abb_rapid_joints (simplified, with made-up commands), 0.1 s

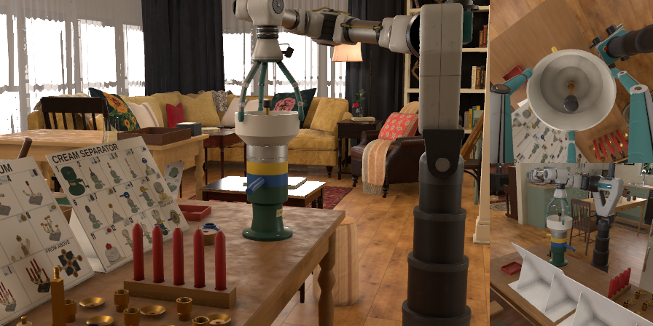R joints 98 41 -87 106 -83 96 130, 451 -102 329, 0 0 -100, -43 90 0, 171, tips 0 -92 199, 80 46 200, -78 46 199. Torso joints 407. Base. Camera 63 1535 457, 26 -95 -15, -96 -26 -1
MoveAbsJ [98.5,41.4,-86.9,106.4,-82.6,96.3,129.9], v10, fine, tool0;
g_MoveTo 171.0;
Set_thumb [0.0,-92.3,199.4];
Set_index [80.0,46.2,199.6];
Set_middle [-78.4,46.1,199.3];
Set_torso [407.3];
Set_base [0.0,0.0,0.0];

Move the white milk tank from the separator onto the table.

MoveAbsJ [98.7,41.4,-86.7,106.3,-82.3,96.5,129.9], v10, fine, tool0;
g_MoveTo 154.5;
Set_thumb [0.0,-67.0,204.3];
Set_index [49.1,28.3,206.4];
Set_middle [-45.9,26.0,205.3];
